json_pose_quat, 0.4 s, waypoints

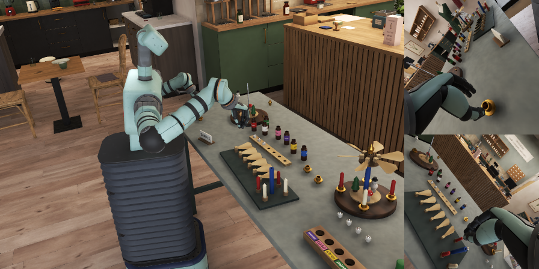R 412 -373 302, 0 0 -100, 91 42 0, 0, tips 12 36 104, 18 44 105, 3 41 105. L 294 368 70, 0 0 -100, -78 63 0, 34, tips 13 -16 105, 17 -62 106, 3 -63 105. Base. Camera 203 -1643 928, 4 89 -45, 99 -9 -10
{"right": {"position": [0.412, -0.373, 0.302], "rotation": [0.002, -0.539, -0.842, -0.001], "gripper": 0.000, "thumb": [0.012, 0.036, 0.104], "index": [0.018, 0.044, 0.105], "middle": [0.003, 0.041, 0.105]}, "left": {"position": [0.294, 0.368, 0.070], "rotation": [0.001, 0.432, -0.902, 0.001], "gripper": 0.034, "thumb": [0.013, -0.016, 0.105], "index": [0.017, -0.062, 0.106], "middle": [0.003, -0.063, 0.105]}, "base": [0.000, 0.000, 0.000]}

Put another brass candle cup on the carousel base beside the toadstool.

{"right": {"position": [0.412, -0.373, 0.303], "rotation": [0.003, -0.545, -0.839, -0.001], "thumb": [0.013, 0.040, 0.103], "index": [0.018, 0.042, 0.104], "middle": [0.003, 0.040, 0.104]}, "left": {"position": [0.293, 0.369, 0.066], "rotation": [0.002, 0.432, -0.902, 0.000], "thumb": [0.013, -0.018, 0.105], "index": [0.017, -0.060, 0.106], "middle": [0.003, -0.061, 0.105]}, "base": [0.000, 0.000, -0.001]}
